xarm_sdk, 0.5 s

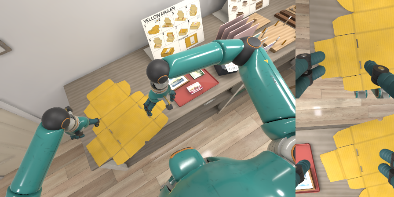R 400 -59 1025, -1 0 -100, 0 100 0, 100, tips 0 -60 146, 12 58 147, -12 58 147. L 480 269 997, 18 -1 -98, 1 -100 1, 56, tips 0 37 146, 12 -36 146, -12 -36 146. Base. Camera 158 70 1609, 45 -15 -88, -48 -87 -11
right.set_servo_cartesian([399.7, -58.8, 1024.5, 179.8, -0.5, 180.0])
right.set_gripper_position(676)
right.move_thumb(0.0, -59.6, 145.7)
right.move_index(11.5, 57.8, 146.8)
right.move_middle(-11.5, 57.8, 146.8)
left.set_servo_cartesian([480.5, 269.0, 997.5, 179.5, -10.3, 0.4])
left.set_gripper_position(380)
left.move_thumb(0.0, 37.4, 145.6)
left.move_index(11.5, -36.1, 146.4)
left.move_middle(-11.5, -36.1, 146.4)
base.move(0.0, 0.0, 0.0)

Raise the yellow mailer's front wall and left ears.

right.set_servo_cartesian([499.6, -93.5, 989.4, 189.0, 10.8, 182.2])
right.set_gripper_position(679)
right.move_thumb(0.0, -60.3, 145.5)
right.move_index(11.5, 57.8, 146.7)
right.move_middle(-11.5, 57.8, 146.7)
left.set_servo_cartesian([518.9, 282.4, 904.6, 168.2, -20.7, 4.5])
left.set_gripper_position(376)
left.move_thumb(0.0, 37.2, 145.6)
left.move_index(11.5, -35.4, 146.8)
left.move_middle(-11.5, -35.4, 146.8)
base.move(0.0, -0.1, 0.0)
